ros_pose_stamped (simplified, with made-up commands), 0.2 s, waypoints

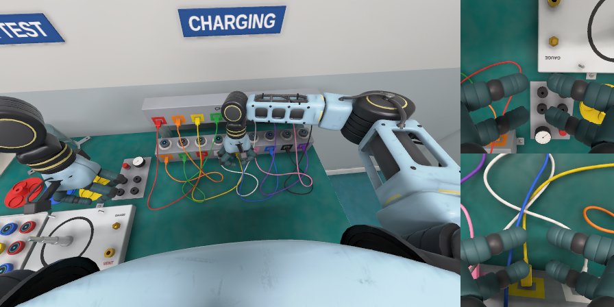R 390 -59 837, -25 -3 -97, -13 99 0, 15, tips 19 -16 109, 19 15 109, -19 15 109, -19 -15 109. L 268 303 945, -20 0 -98, 0 100 0, 14, tips 19 15 109, 19 -15 109, -19 -15 109, -19 15 109. Base. Head -6 57. Camera 122 -5 1330, 53 -5 -84, -10 -100 0
right_pose: {position: {x: 0.3896, y: -0.0588, z: 0.8366}, orientation: {x: 0.063, y: -0.990, z: 0.008, w: 0.125}}
right_gripper: {position: 0.0149}
right_thumb: {thumb_x: 0.0186, thumb_y: -0.0156, thumb_z: 0.1091}
right_index: {index_x: 0.0186, index_y: 0.0155, index_z: 0.1092}
right_middle: {middle_x: -0.0186, middle_y: 0.0155, middle_z: 0.1091}
right_ring: {ring_x: -0.0186, ring_y: -0.0150, ring_z: 0.1090}
left_pose: {position: {x: 0.2683, y: 0.3029, z: 0.9446}, orientation: {x: 0.000, y: -0.995, z: 0.002, w: 0.101}}
left_gripper: {position: 0.0140}
left_thumb: {thumb_x: 0.0186, thumb_y: 0.0153, thumb_z: 0.1092}
left_index: {index_x: 0.0186, index_y: -0.0149, index_z: 0.1087}
left_middle: {middle_x: -0.0186, middle_y: -0.0151, middle_z: 0.1091}
left_ring: {ring_x: -0.0186, ring_y: 0.0152, ring_z: 0.1090}
base: {forward: 0.0000, left: 0.0000, turn_left: 0.000}
head: {pan: -0.099, tilt: 1.001}

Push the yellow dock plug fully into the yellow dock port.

right_pose: {position: {x: 0.3935, y: -0.0693, z: 0.8262}, orientation: {x: 0.063, y: -0.990, z: 0.009, w: 0.124}}
right_gripper: {position: 0.0147}
right_thumb: {thumb_x: 0.0186, thumb_y: -0.0157, thumb_z: 0.1090}
right_index: {index_x: 0.0186, index_y: 0.0156, index_z: 0.1091}
right_middle: {middle_x: -0.0186, middle_y: 0.0156, middle_z: 0.1093}
right_ring: {ring_x: -0.0186, ring_y: -0.0156, ring_z: 0.1089}
left_gripper: {position: 0.0138}
left_index: {index_x: 0.0186, index_y: -0.0150, index_z: 0.1086}
left_middle: {middle_x: -0.0186, middle_y: -0.0150, middle_z: 0.1092}
left_ring: {ring_x: -0.0186, ring_y: 0.0151, ring_z: 0.1091}
base: {forward: 0.0001, left: 0.0000, turn_left: 0.000}
